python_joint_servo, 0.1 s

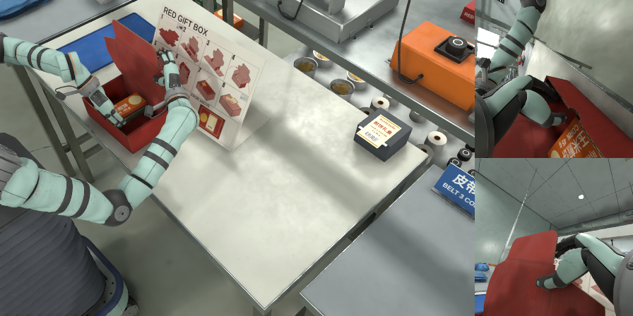R joints 35 21 -4 83 131 -55 -33, 578 -96 1031, 17 94 -31, 55 17 82, 54, tips 13 6 105, 17 72 106, 4 72 106. L joints 57 32 -59 107 73 -69 -2, 436 -38 879, 34 0 -94, 6 100 2, 30, tips 12 -18 104, 18 -60 105, 4 -60 105. Torso joints 254. Base. Camera 22 -964 1870, 44 44 -78, 70 -72 -1
right.servo_j([0.609, 0.369, -0.070, 1.443, 2.290, -0.964, -0.584])
right.gripper.move(0.054)
right.move_thumb(0.013, 0.006, 0.105)
right.move_index(0.017, 0.072, 0.106)
right.move_middle(0.004, 0.072, 0.106)
left.servo_j([1.000, 0.556, -1.032, 1.873, 1.270, -1.209, -0.040])
left.gripper.move(0.030)
left.move_thumb(0.012, -0.018, 0.104)
left.move_index(0.018, -0.060, 0.105)
left.move_middle(0.004, -0.060, 0.105)
torso.move(0.254)
base.move(0.000, 0.000, 0.000)

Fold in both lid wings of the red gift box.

right.servo_j([0.627, 0.320, -0.041, 1.403, 2.330, -1.038, -0.694])
right.move_index(0.017, 0.073, 0.106)
right.move_middle(0.004, 0.072, 0.105)
left.servo_j([0.986, 0.553, -1.038, 1.865, 1.252, -1.196, -0.052])
left.move_index(0.018, -0.061, 0.105)
